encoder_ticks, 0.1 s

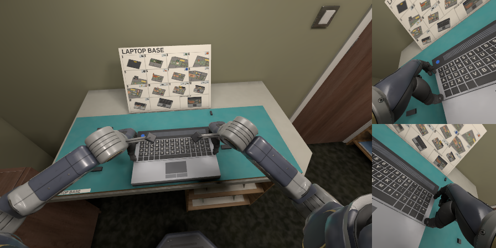R joints 51 40 -79 119 18 -92 44, 448 -143 908, 0 0 -100, 100 1 0, 41, tips 15 8 125, 15 85 126, 6 44 74, -10 40 66, -21 39 59. L joints 54 55 -90 120 25 -90 63, 446 161 908, 0 0 -100, -99 -12 0, 63, tips 15 -8 124, 24 -85 125, 7 -87 125, -10 -41 65, -21 -40 59. Torso joints 572. Base. Camera 108 -7 1430, 65 -6 -76, -9 -100 0
2629,2506,1144,3402,2256,996,2543,41,15,8,125,15,85,126,6,44,74,-10,40,66,-21,39,59,2659,2676,1022,3408,2331,1019,2765,63,15,-8,124,24,-85,125,7,-87,125,-10,-41,65,-21,-40,59,572,0,0,2048

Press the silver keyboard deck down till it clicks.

2605,2529,1180,3415,2283,960,2547,70,15,-10,123,15,105,124,6,44,74,-10,40,66,-21,39,59,2650,2697,1055,3424,2363,993,2760,95,15,9,123,24,-103,124,7,-100,125,-10,-41,66,-21,-40,59,572,0,0,2048
